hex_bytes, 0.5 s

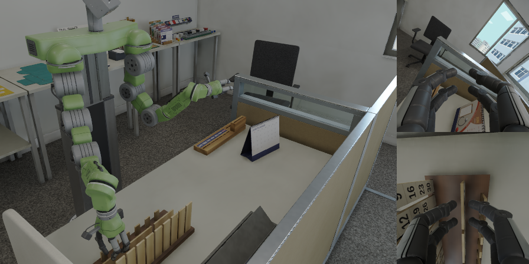R -239 853 734, 6 100 -5, -79 8 61, 20, tips 18 -18 147, 18 18 147, -18 18 147, -18 -18 147. L 170 605 1590, 68 15 72, 65 -58 -50, 20, tips 19 18 147, 18 -18 147, -18 -18 147, -18 18 147. Base. Camera 939, 2 48 88, 100 -4 0

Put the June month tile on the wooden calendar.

804806864800800800EA88008428008007BD8088007BF8088008458028027FB808800800800D7B800800800800800800800800800800800800800800800
